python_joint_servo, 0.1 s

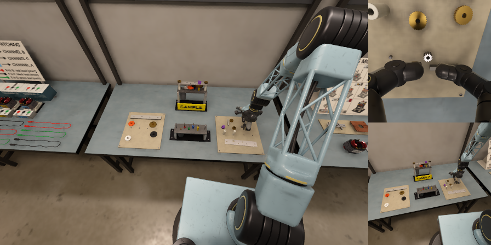R joints 11 46 3 112 -3 17 -13, 670 -91 913, 7 1 -100, 99 12 7, 15, tips 0 -20 158, 30 124 157, 0 18 160, -30 125 157. Torso joints 651. Base. Camera 11 216 1791, 56 10 -82, 17 -99 0
arm.servo_j([0.200, 0.811, 0.053, 1.961, -0.059, 0.304, -0.229])
arm.gripper.move(0.015)
arm.move_thumb(0.000, -0.020, 0.158)
arm.move_index(0.030, 0.124, 0.157)
arm.move_middle(0.000, 0.018, 0.160)
arm.move_ring(-0.030, 0.125, 0.157)
torso.move(0.651)
base.move(0.000, 0.000, 0.000)

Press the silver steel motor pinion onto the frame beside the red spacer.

arm.servo_j([0.203, 0.819, 0.056, 1.958, -0.067, 0.299, -0.240])
